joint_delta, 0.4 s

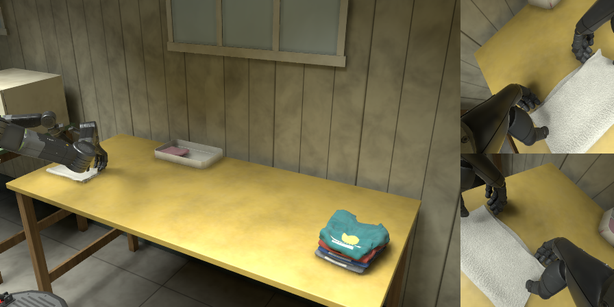R joints 55 19 -60 73 50 -75 34, 530 -64 33, -35 6 -93, 91 24 -33, 47, tips 15 15 124, 21 77 125, 4 76 125, -12 78 122, -28 80 109. L joints 59 28 -68 74 59 -70 33, 536 123 32, -36 -5 -93, -92 22 34, 48, tips 15 -15 124, 21 -78 125, 4 -78 125, -13 -77 122, -28 -78 109. Torso joints 336. Base. Camera -735 -1627 905, 78 48 -39, 52 -85 -2

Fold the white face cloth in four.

R496505497514471529504500t500501500i500501500m500502500r500501500l500501500 L495506501516471528508499t500499500i500501500m500499500r500500500l500498500 B500500500
